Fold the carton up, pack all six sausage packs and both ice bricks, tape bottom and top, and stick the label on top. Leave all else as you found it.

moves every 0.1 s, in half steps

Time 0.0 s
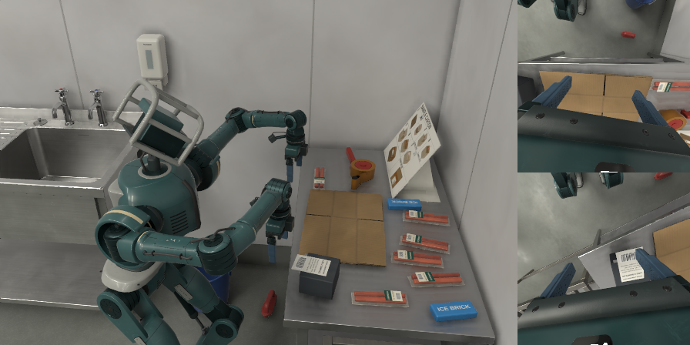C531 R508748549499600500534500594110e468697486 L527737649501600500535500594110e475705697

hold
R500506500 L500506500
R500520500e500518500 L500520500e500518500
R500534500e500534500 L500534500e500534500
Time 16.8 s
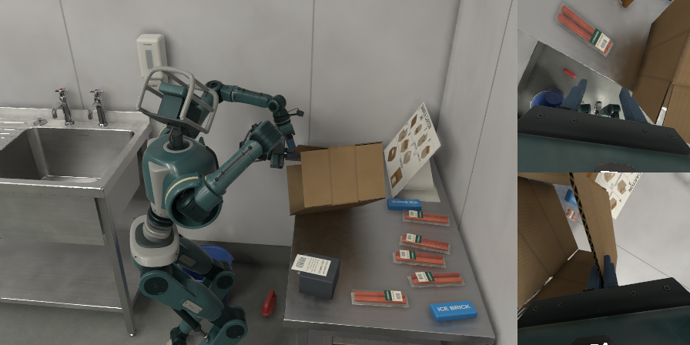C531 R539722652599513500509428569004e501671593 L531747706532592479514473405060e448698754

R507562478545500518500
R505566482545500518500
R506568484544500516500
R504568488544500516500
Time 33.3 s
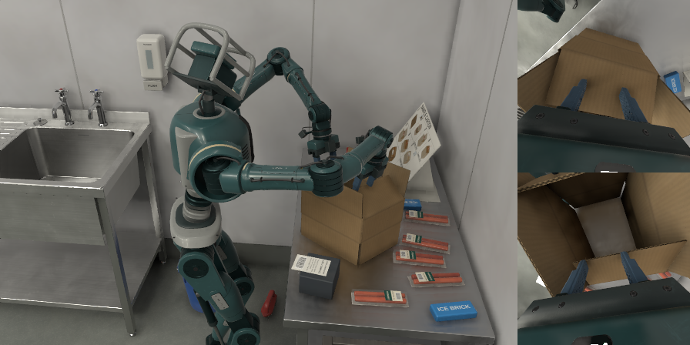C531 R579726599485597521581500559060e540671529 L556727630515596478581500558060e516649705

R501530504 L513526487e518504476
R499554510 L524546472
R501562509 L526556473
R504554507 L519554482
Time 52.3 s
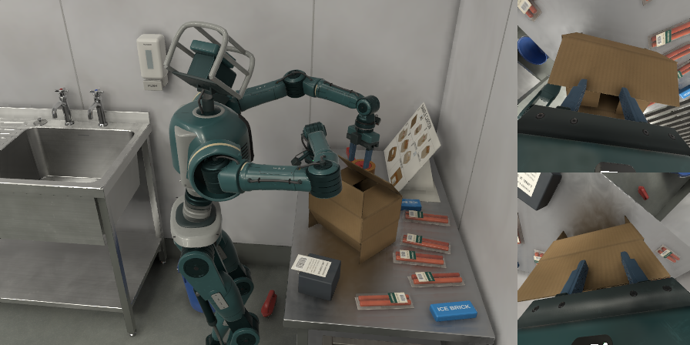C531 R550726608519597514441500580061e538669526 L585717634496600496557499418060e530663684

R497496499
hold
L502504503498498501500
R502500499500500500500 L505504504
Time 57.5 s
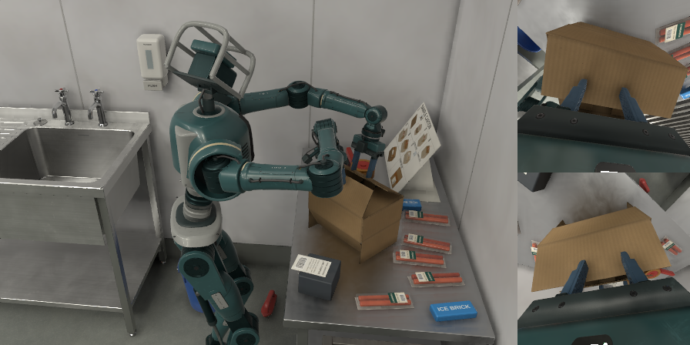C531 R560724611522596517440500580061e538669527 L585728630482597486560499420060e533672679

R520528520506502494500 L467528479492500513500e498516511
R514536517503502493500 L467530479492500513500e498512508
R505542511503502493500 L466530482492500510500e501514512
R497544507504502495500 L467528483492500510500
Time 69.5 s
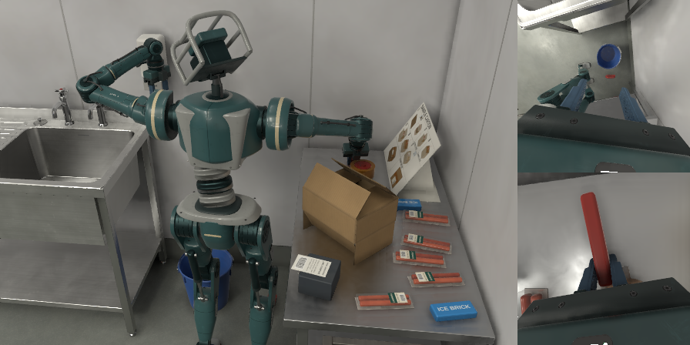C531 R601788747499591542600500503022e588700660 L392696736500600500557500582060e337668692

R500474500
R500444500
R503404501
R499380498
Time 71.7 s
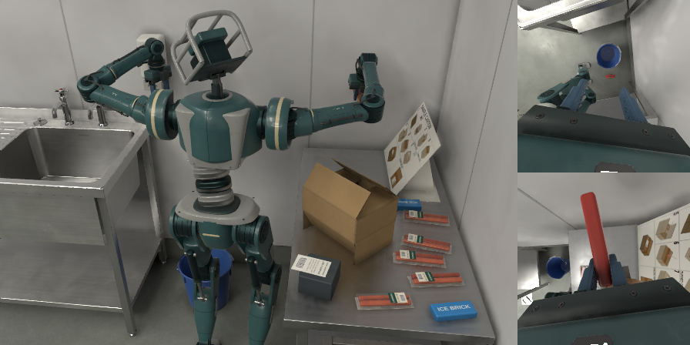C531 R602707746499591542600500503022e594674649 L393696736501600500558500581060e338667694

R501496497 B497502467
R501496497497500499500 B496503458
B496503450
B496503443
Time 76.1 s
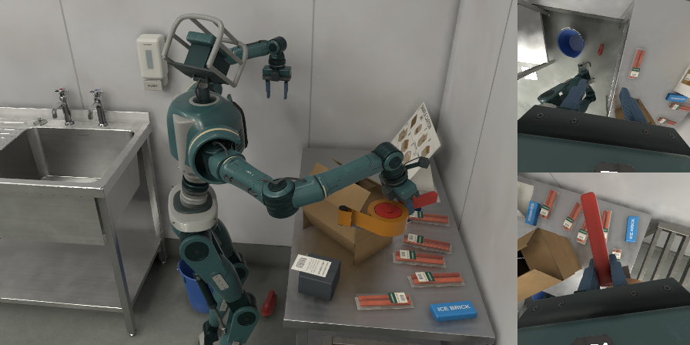C531 R600707540538591516539500408022e508674513 L514696731500600500597500476060e454667766

B499501483
B499501484
B498501485
B499501485
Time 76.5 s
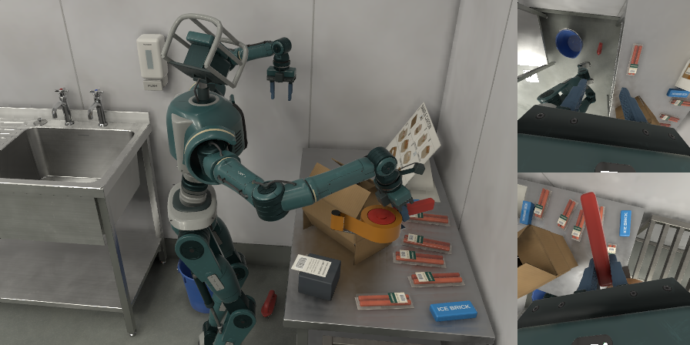C531 R594707533539591515535500406022e501674510 L519696727500600500596500471060e460667766

B499501486
B499500487
B499500488
B499501489
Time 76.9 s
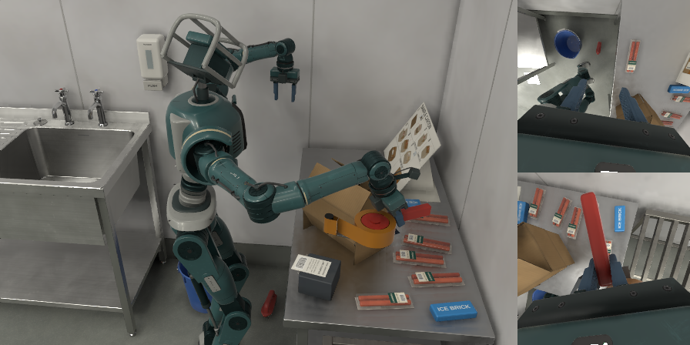C531 R590707527540591513531500405022e496674508 L522696724500600500595500467060e465667765

B499501491
B499500493
B500500494
B500500495
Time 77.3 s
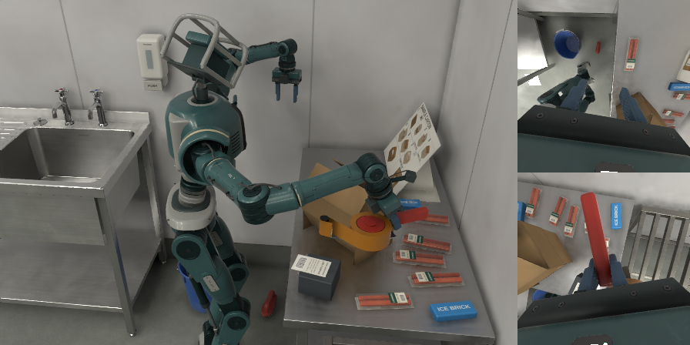C531 R587707524540591512529500404022e493674507 L524696723500600500594500465060e468667765

B500500497
hold
hold
hold
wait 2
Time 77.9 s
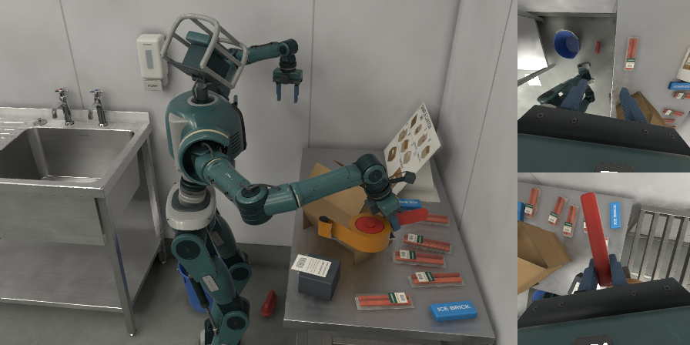C531 R586707523540591512528500404022e492674507 L524696722500600500594500465060e468667765

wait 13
R502494503 L499498498500498500540
R512484518505494497500 L502488484501490497540
R526468536514488493500 L505478468500478493540
R542450559524482486500 L508466447499464488539
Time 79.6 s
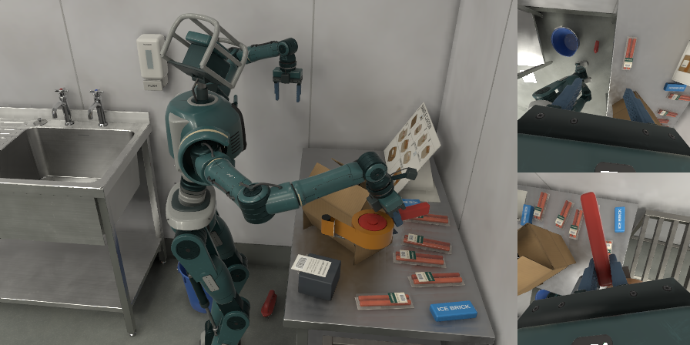C531 R588705525542589516531503405022e494674508 L525694720502600500595499470076e470666764

R552436578530476480500 L511458430498454487500
R554430589534472475500 L512458420497450488500
R553428590538472475500 L514464416495450489500e541442468
R550428589542474472500 L515470413491454489500
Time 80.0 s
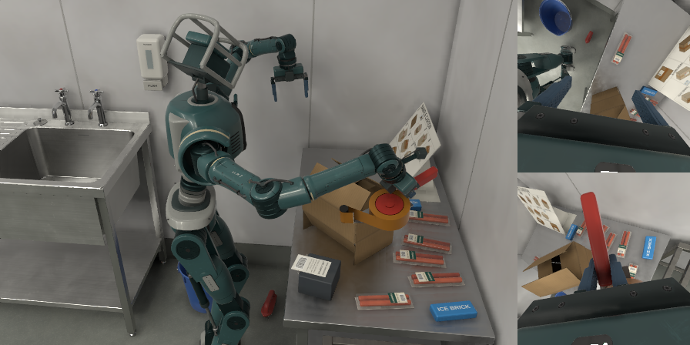C531 R601690544550572548551520417022e502674513 L527685703512599501599488507110e478655759

R547428589542476470500 L518476411487458492500
R543432582544480468500 L522484411485462496500
R540436574544484468500 L525492411484466498500
R537444562547488469500 L530498411486470500500e546462450
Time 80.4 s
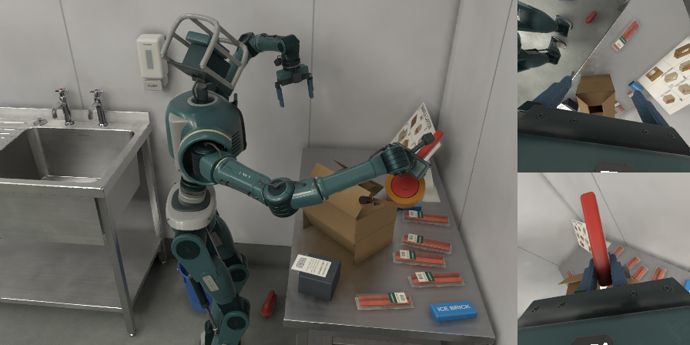C531 R611676562553539575569531435022e510679520 L532681684517599496592486536110e488646750

R536450551549494470500 L531504412487476502500e547466447
R537464533552500473500 L534512415486480504500e548476446
R537478519551508476500 L537518418486482504500
R539500501552516480500 L538524420489486505500
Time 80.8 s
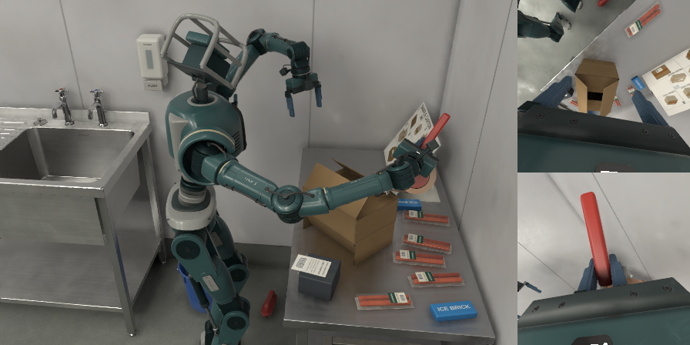C531 R619668570557497582577537448022e515690526 L539683665515598489585492552110e499640738

R539518483552522487500 L539530421491488504500
R538548463548530497500 L541536425491490504500
R532570450544534502500 L542540429492494503500e546508443
R523590444537536509500 L542544433495496503500e542510441
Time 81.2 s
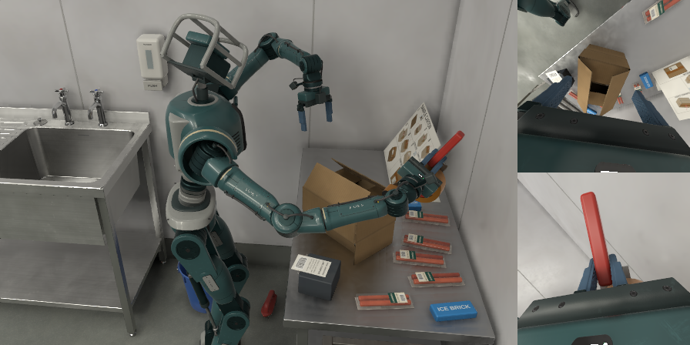C531 R627677564572467561568552448022e514708531 L548691649513598484581499558110e510641725

R514598445532534515500 L542550436497496502500e541516442
R503602447525532519500 L541554439e539522443
R497600452520528520500 L538556446e536524445
R493584464514520517500 L532548457e527522458
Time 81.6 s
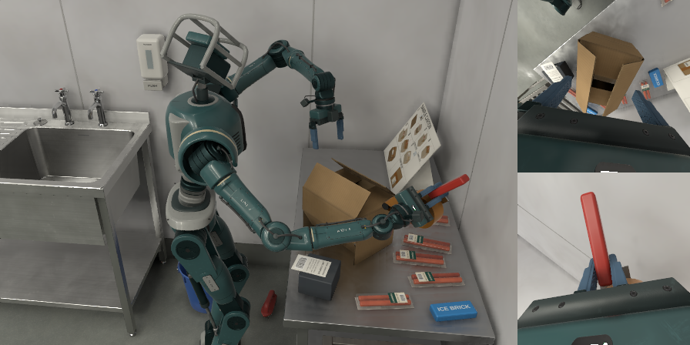C531 R628699552588468536547569446022e505723534 L557702635512598483580501560110e518645712

R492560477509514513500 L523536473499502498500
R495528489 L511518488
R499508498502502503500 L502506496
R500496500
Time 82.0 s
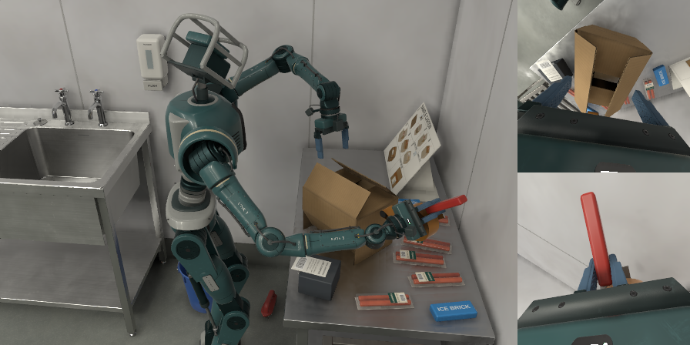C531 R627708549592472529539574445022e502727535 L560707631512598483581500559110e521648708

hold
R498496501502500499500
hold
R501502502 L501506502
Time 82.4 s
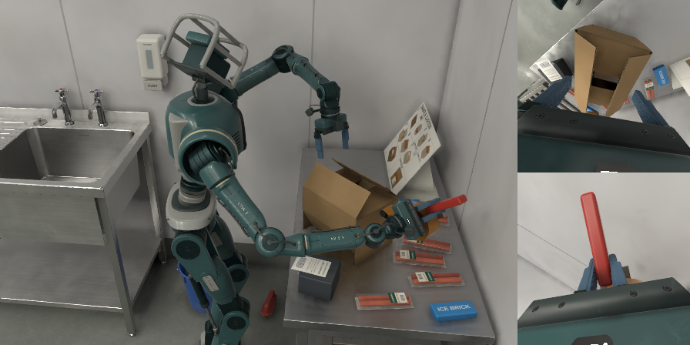C531 R627708549592472528539574446022e502727535 L560707631512598483581500559110e521648708

R502510503 L506516501
R502522503502500499500 L507532500502500499500
R503532505 L509546499
R502538506 L507554500
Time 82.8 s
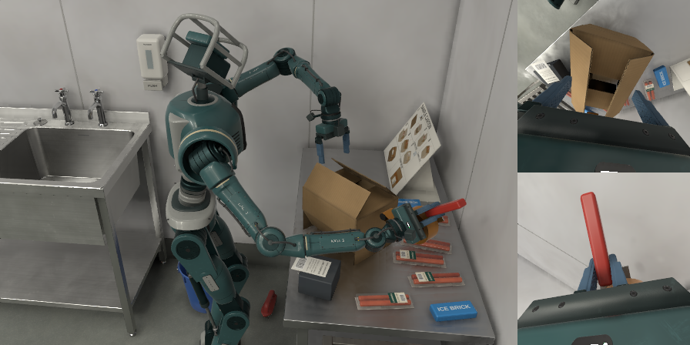C531 R628712549591471528540574446022e503729538 L562713631513598484581500559110e523651708

R500538507 L506556501e509520496
R499538510503500501500 L500554500500500500473
R497536509 L497550499
R495528511 L497546499500500500460
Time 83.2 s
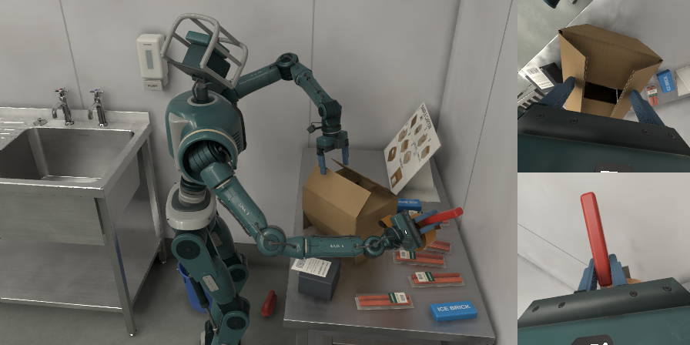C531 R628721551591471528540574447022e503732542 L562724631512598484580500559095e525655707

R498512504 L498542501500500500468
L498542501500500500466
L498542501
L498540501500500500479
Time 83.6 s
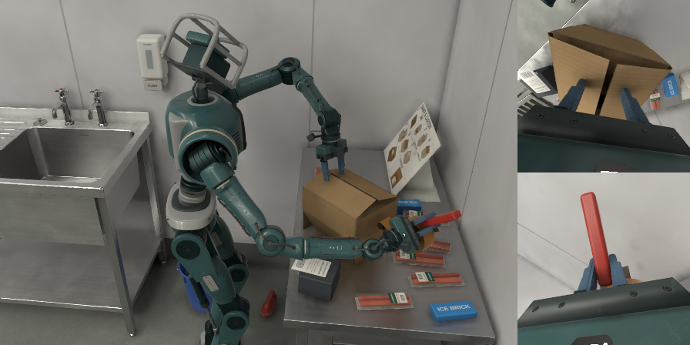C531 R627723552592471528540574447022e503733543 L562732631513598483581500559060e526659707

L498538501e504512492
R496498505 L498538501
R490498514 L498536501
R486498519 L498534501
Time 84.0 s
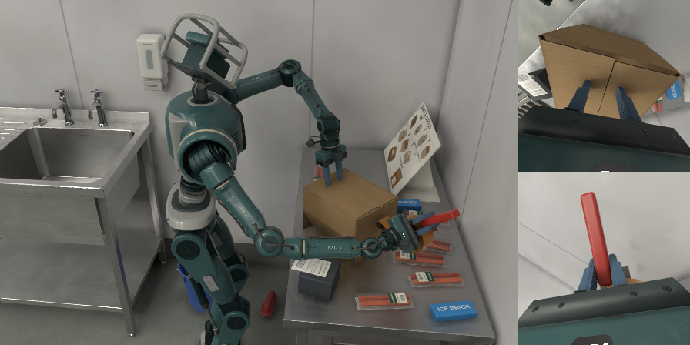C531 R626722553591471528540574447022e501734543 L562737631514598483580499559047e527661706

R491500518
R496504512
L498534501499500506503
L498534501499500506503
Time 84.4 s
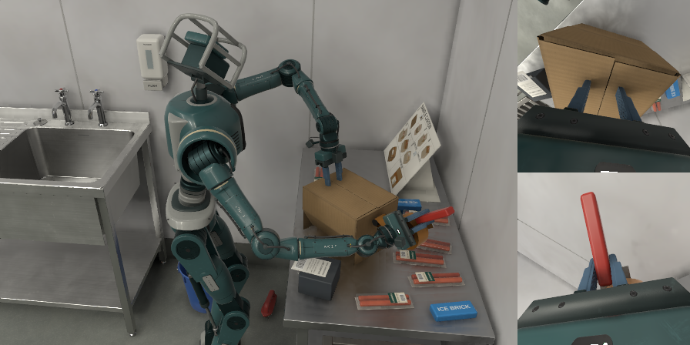C531 R624722556591471528540574447022e499736543 L562737631515597484580498559048e527661705

R504500499
L499534503
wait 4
R508504502
hold
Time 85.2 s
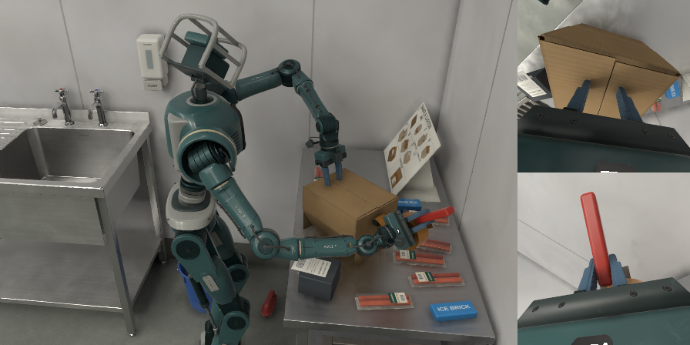C531 R624722556591471528540574447022e499736544 L562737631515598484580497559049e527661705

hold
R506502498
hold
hold
R501502504 L499530503
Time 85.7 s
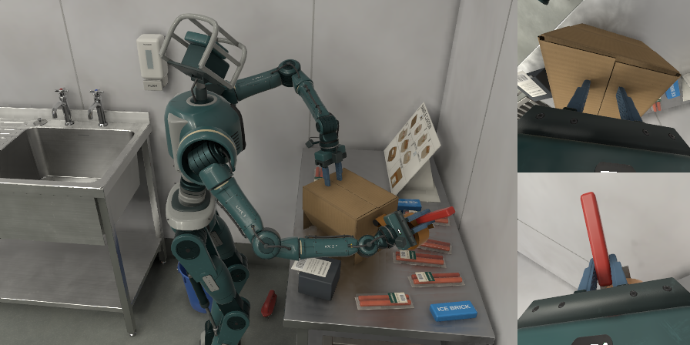C531 R624722556591471528540574447022e500736544 L562737631515598484580497559049e527661705

R497502509 L499526503
R498502508 L499524503
hold
hold
R502500506 L499520503
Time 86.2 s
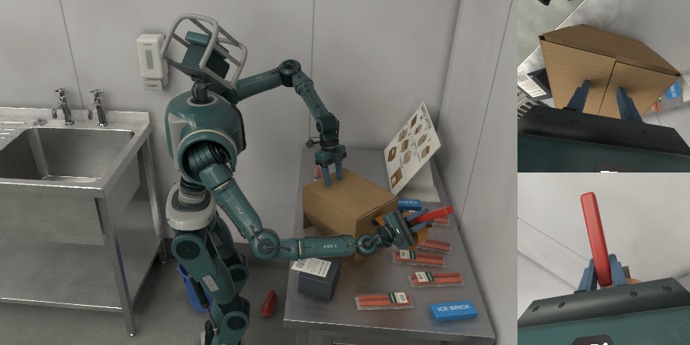C531 R624722557591471528540574446022e499737544 L562737631515598484580498559049e527661705

R500496507 L499518503
R498482508503500501500
R497464509502500499500
R493448514497498495500
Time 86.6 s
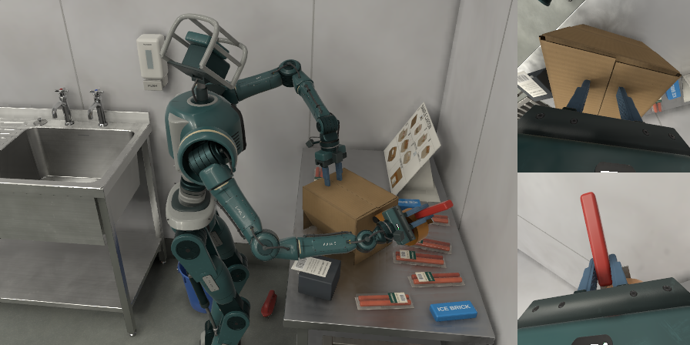C531 R623718557591470528541572444022e498737543 L562737631514598484580498559049e527661706

R490438521490498492500
R484422527481498486500
R479412533475498481500
R475414538471500478500
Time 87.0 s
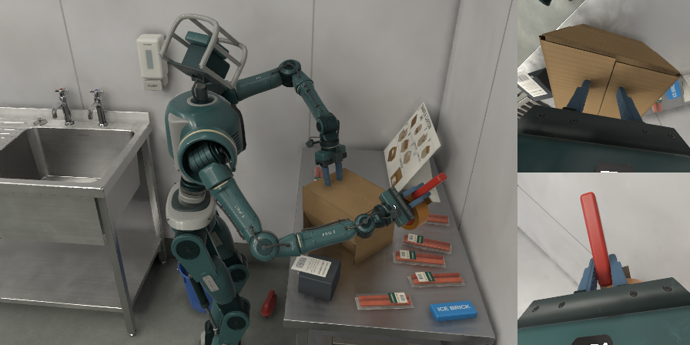C531 R619700563587464534550556434022e498734539 L562737631514598483580498559049e527661706

R470426542470502477500
R460446555471500478500
R453466567470500479500
R451484571470500477500e482514502
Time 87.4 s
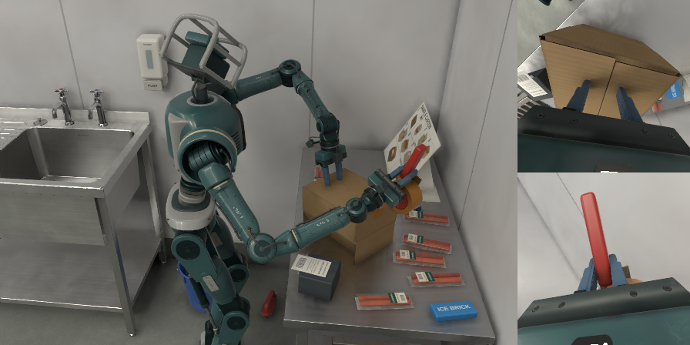C531 R609690576581459543556530423022e496734536 L562737631514598483580498559049e527661706

R457494562474500479500e484516508
R475500538484500487500e491512508
Re498504504
hold
